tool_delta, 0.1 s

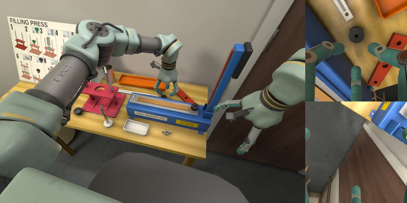R 271 405 243, 1 99 17, 25 -17 95, 142, tips 0 -82 147, 71 41 147, -71 41 147. L 69 540 517, 2 100 1, 20 -1 98, 43, tips 0 29 147, 26 -14 146, -25 -15 146. Base. Head 17 50. Camera 1476, 0 77 64, 100 0 0

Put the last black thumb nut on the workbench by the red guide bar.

R500500500 L477483468501497521501t500500500i501499500m500500500 B500500500 E499500
